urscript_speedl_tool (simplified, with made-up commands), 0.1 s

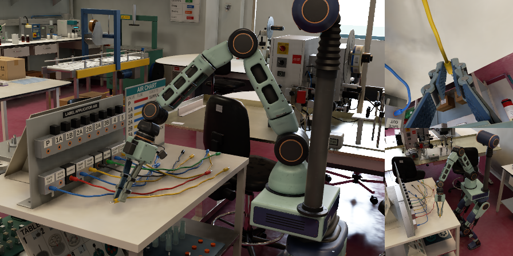R -206 607 1431, -35 89 -30, 65 0 -76, 13. Base. Camera 678, 1 26 97, 100 -3 0

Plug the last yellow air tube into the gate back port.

speedl(in_tool([-0.137, -0.163, 0.009, 0.44, -0.01, 0.97]), a=5)
rq_move(255)
set_base([0.000, 0.000, 0.00])
